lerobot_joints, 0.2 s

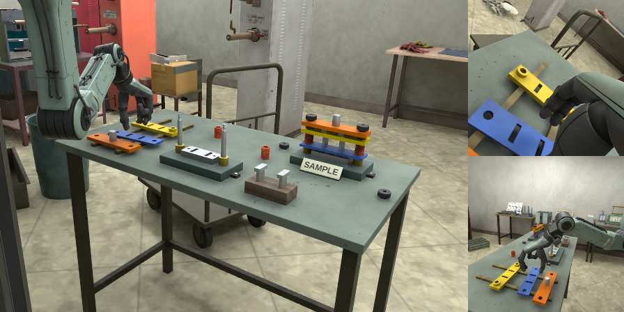R joints -73 -2 113 -15 -77 24, 252 446 72, -1 0 -100, 67 74 0, 59, tips 19 17 149, 31 95 150, 8 95 150, -13 48 79. Torso joints 708. Base. Camera 218 -998 507, 24 90 -36, 97 -24 4
{"j1.pos": -72.9, "j2.pos": -1.8, "j3.pos": 112.9, "j4.pos": -14.9, "j5.pos": -77.4, "j6.pos": 24.1, "grip.pos": 52, "thumb_x.pos": 19.4, "thumb_y.pos": 16.8, "thumb_z.pos": 148.5, "index_x.pos": 30.8, "index_y.pos": 95.1, "index_z.pos": 149.7, "middle_x.pos": 7.8, "middle_y.pos": 95.4, "middle_z.pos": 149.6, "ring_x.pos": -13.4, "ring_y.pos": 48.1, "ring_z.pos": 79.4, "t1.pos": 707.8, "forward.pos": 0.0, "left.pos": 0.0, "turn_left.pos": 0.0}

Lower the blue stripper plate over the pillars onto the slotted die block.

{"j1.pos": -72.9, "j2.pos": -1.6, "j3.pos": 112.1, "j4.pos": -14.9, "j5.pos": -76.8, "j6.pos": 24.2, "grip.pos": 51, "thumb_x.pos": 19.5, "thumb_y.pos": 16.9, "thumb_z.pos": 148.6, "index_x.pos": 30.8, "index_y.pos": 94.6, "index_z.pos": 149.7, "middle_x.pos": 7.7, "middle_y.pos": 94.9, "middle_z.pos": 149.6, "ring_x.pos": -13.3, "ring_y.pos": 48.1, "ring_z.pos": 79.5, "t1.pos": 707.7, "forward.pos": 0.1, "left.pos": 0.0, "turn_left.pos": 0.0}
